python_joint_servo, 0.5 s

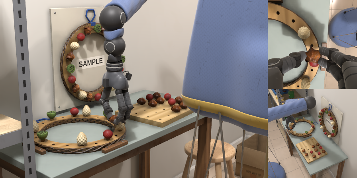R joints 99 10 -113 123 -68 -5 23, 517 72 98, 1 0 -100, -100 5 -1, 28, tips 0 -26 176, 15 25 178, -15 25 178. Torso joints 731. Base. Camera -429 1027 546, 65 -72 -25, -74 -67 0
arm.servo_j([1.720, 0.177, -1.975, 2.141, -1.183, -0.085, 0.396])
arm.gripper.move(0.028)
arm.move_thumb(0.000, -0.026, 0.176)
arm.move_index(0.015, 0.025, 0.178)
arm.move_middle(-0.015, 0.025, 0.178)
torso.move(0.731)
base.move(0.000, 0.000, 0.000)

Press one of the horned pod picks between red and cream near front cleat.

arm.servo_j([1.699, 0.190, -1.992, 2.133, -1.172, -0.114, 0.375])
arm.gripper.move(0.013)
arm.move_thumb(0.000, -0.011, 0.171)
arm.move_index(0.015, 0.014, 0.175)
arm.move_middle(-0.015, 0.014, 0.175)
